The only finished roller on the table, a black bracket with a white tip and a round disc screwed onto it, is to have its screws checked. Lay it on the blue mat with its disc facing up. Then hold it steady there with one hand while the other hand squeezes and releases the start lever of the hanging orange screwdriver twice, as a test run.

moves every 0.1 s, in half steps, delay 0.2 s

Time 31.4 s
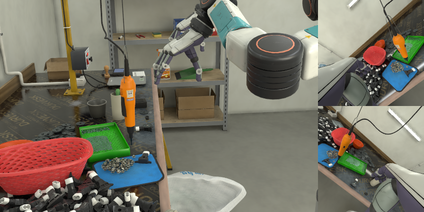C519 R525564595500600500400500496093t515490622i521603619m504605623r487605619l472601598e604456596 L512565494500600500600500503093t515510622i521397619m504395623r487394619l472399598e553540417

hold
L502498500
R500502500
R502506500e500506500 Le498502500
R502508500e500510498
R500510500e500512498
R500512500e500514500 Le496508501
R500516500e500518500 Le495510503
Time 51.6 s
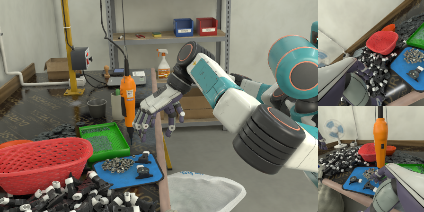C519 R504614546512569429401501484083t515498622i521596621m504597623r487597619l472596602e586610628 L495598475500600500599500514052t515485622i521417623m504418623r488416620l472415605e546569402

R467478555465498493500 L481548549l500499500e470514539
R456480541465498493500 L481548549
R446480529465498493500e454540483 L481548547
R434482516465498493500e438546474 L481548545
R428480507467498494500e427548466 L483550546
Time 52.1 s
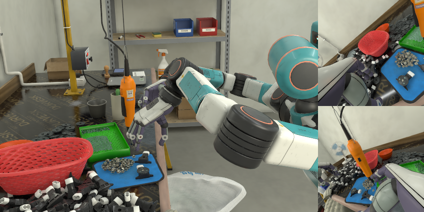C519 R495608559517544412402502482083t515498622i521596621m504597623r487598619l472596602e587612628 L490610487500600500599500514056t515488622i521417623m504417623r488416620l472416606e540572410

R425482500467498494500e424546459 L484548544
R426484492465498493500e427538456 L485548538
R439488480469498494500e441534456 L488538530
R456494472474500495500 L491532525
R473498473482500497500 L495522517
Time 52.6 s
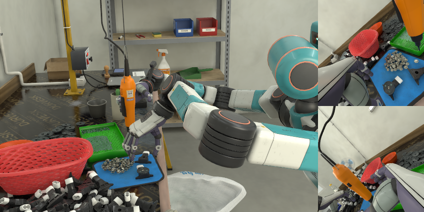C519 R475602559521513403402501479083t515498622i521596621m504597623r487598619l472596602e568624618 L485624499500600500599500514056t515488622i521417623m504417623r488416620l472415606e533578421

R483500481488500498500 L496514511
L499506506
R498500498
hold
hold
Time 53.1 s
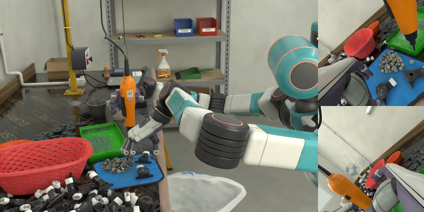C519 R470601554521500402402501479083t515498622i521596621m504597623r487598619l472596602e561629612 L484628502500600500599500514056t515488622i521417623m504417623r488416620l472415606e531580425

hold
hold
hold
L500496498
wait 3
R501498494500498500500 L501514504500502500500t500498500i500502500m500503500r500503500l500503501
R502498490500494500500 L501528506t500499500i500499500m500501500r500504500
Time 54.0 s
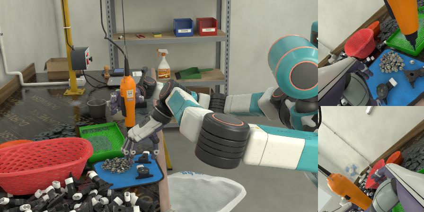C519 R470601554521501402402501479083t515498622i521596621m504597623r487598619l472596602e561629612 L484628502500600500599500514056t515488622i521417623m504417623r488416620l472415606e531580425

R503500486500490500500 L501534504500502500500t500494500i500502500m500502500
R503498482500488502500t500501500i500498501m500499500r500498500l500499501 L502532502500502500500t500499500i500501500m500502500
R502498478498486502500i500499500m501500500r500497500l500498501 L502526502i500499500m500501500
R503500474498484500500t500506501i500497501m500499500r500494500l500496502 L502522502t500496500i500502500m500502500r500503500l500503501
R503500472500482500500t500501500i500499500r500499500l500499500 L502512500t500499500i500501500m500503500
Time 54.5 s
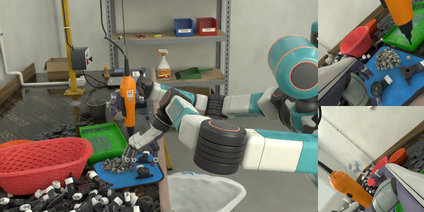C519 R470601551529500404404500471083t515498622i521596621m504597623r487597619l472595602e558629610 L484635503500600500599500512051t515485622i521419623m504419623r488420620l472418606e530584425

R503498472500480500500t500503500i500496501m500496500r500497500l500498501 Lt500497500i500503500m500505500r500505500l500505501
R503498474500482500500t500502499i500495501m500496500r500496500l500496501 Lt500498500i500502500m500505500r500506500l500505501
R502498476500484500500t500504500m500494500 Li500503500m500505500r500506500l500505501
R504498478500486500500t500503500i500495501r500495500l500497501 Lt500498500i500503500m500505500r500506500l500506500
R504500478500486500500t500505500i500495500m500495500r500495500 Lt500498500m500505500r500506500
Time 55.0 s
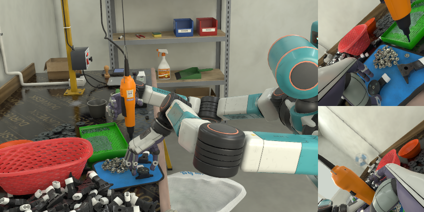C519 R471601544544500410410500456074t515503622i521591622m504593623r488591619l472590604e550629603 L484638503500600500599500512045t515482622i521421623m504425623r488426620l472424608e530586425

R501500482500488500500t500503500i500495500m500495500r500495500l500497501 Lt500496500i500505500m500505500r500506500l500504500
R501498484500490500500t500503500i500496500m500495500r500496500l500496501 Lt500496500i500506500m500505500r500506500l500505500
R502498488500492500500t500503500m500495500l500501500 Lt500495500i500507500m500505500r500506500l500506500
R501500492500494500500t500503500l500502500 L500500500t499500500i500507500m500500499r500506500l500506500
Rt500504500l500501500 L500502500i500507500r500506500l500505500
